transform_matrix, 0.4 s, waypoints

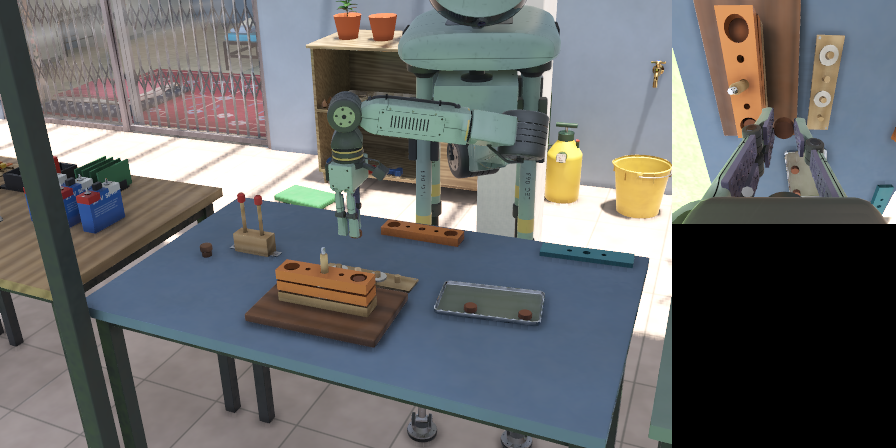R 618 -236 185, -1 1 -100, -97 23 1, 24. Base. Camera 1984 62 826, -88 -22 -42, -21 98 -6
matrix: -0.231 -0.973 -0.006 0.618 -0.973 0.230 0.008 -0.236 -0.006 0.007 -1.000 0.185; gripper: 0.024
base: 0.000 0.000 0.000

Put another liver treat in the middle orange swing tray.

matrix: -0.222 -0.975 -0.001 0.644 -0.975 0.222 0.000 -0.327 0.001 0.001 -1.000 0.204; gripper: 0.022
